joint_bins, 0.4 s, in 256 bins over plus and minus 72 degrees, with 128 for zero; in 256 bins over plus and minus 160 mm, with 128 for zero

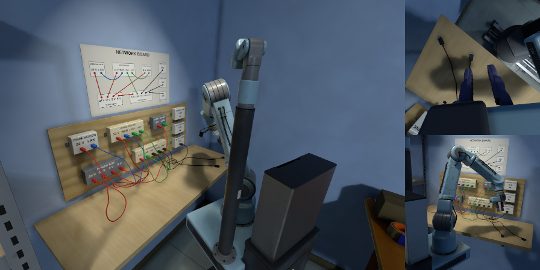R joints -39 21 -62 118 -24 60 76, 420 -151 1055, -14 -39 -91, -94 33 0, 25. Torso joints 505. Base. Camera -395 556 1496, 76 -54 -36, -56 -83 6

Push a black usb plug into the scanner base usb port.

151 154 140 125 156 120 139 88 128 128 128 128
